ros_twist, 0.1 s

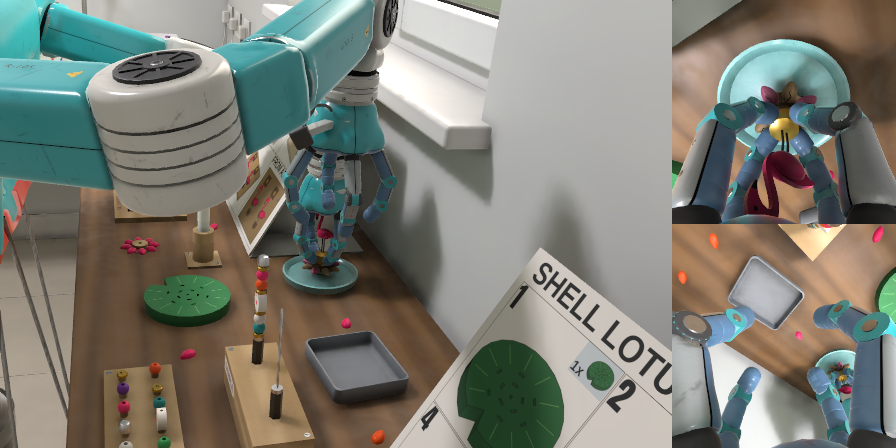R 486 -254 210, 0 0 -100, 0 100 0, 61, tips 0 -37 123, 37 0 123, 0 37 123, -37 0 123. L 536 -20 44, 1 0 -100, 94 35 1, 16, tips 0 15 123, 15 0 122, 0 -15 123, -15 0 123. Base. Camera 285 -955 507, 25 88 -39, 97 -24 9

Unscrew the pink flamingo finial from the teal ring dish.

right_twist: {linear: {x: 0.000, y: 0.000, z: 0.000}, angular: {x: 0.00, y: 0.00, z: 0.00}}
right_gripper: {position: 0.062}
right_thumb: {thumb_x: 0.000, thumb_y: 0.000, thumb_z: 0.000}
right_index: {index_x: 0.000, index_y: 0.000, index_z: 0.000}
right_middle: {middle_x: 0.000, middle_y: 0.000, middle_z: 0.000}
right_ring: {ring_x: 0.000, ring_y: 0.000, ring_z: 0.000}
left_twist: {linear: {x: 0.002, y: 0.009, z: 0.023}, angular: {x: 0.00, y: 0.00, z: 0.00}}
left_gripper: {position: 0.019}
left_thumb: {thumb_x: 0.000, thumb_y: 0.015, thumb_z: 0.001}
left_index: {index_x: 0.014, index_y: 0.000, index_z: 0.002}
left_middle: {middle_x: 0.000, middle_y: -0.012, middle_z: 0.002}
left_ring: {ring_x: -0.013, ring_y: 0.000, ring_z: 0.001}
cmd_vel: {linear: {x: 0.000, y: 0.000}, angular: {z: 0.00}}
